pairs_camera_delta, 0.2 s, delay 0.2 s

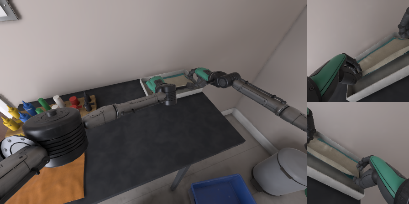R 210 -103 743, -21 38 90, -30 -90 31, 33, tips 14 34 124, 21 83 125, 4 80 125, -10 42 60, -22 40 55. L 21 -58 697, -8 34 94, 31 90 -30, 0, tips 17 -41 123, 22 -55 123, 5 -53 123, -10 -40 66, -21 -39 60. Base. Head -9 41. Camera 511, 2 -68 -74

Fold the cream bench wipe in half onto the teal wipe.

R: grip=+1 thumb thumb_x=+0 thumb_y=+0 thumb_z=+0 index index_x=+0 index_y=+1 index_z=+0 middle middle_x=+0 middle_y=+2 middle_z=+0 ring ring_x=+0 ring_y=+0 ring_z=+0 little little_x=+0 little_y=+0 little_z=+0 | L: position x=+0 y=+0 z=+0 grip=+13 thumb thumb_x=-2 thumb_y=+7 thumb_z=+1 index index_x=-2 index_y=-10 index_z=+2 middle middle_x=+0 middle_y=-8 middle_z=+0 ring ring_x=+0 ring_y=+0 ring_z=+0 little little_x=+0 little_y=+0 little_z=+0 | base forward=+0 left=+0 turn_left=+0.0 | head pan=-0.2 tilt=+0.0
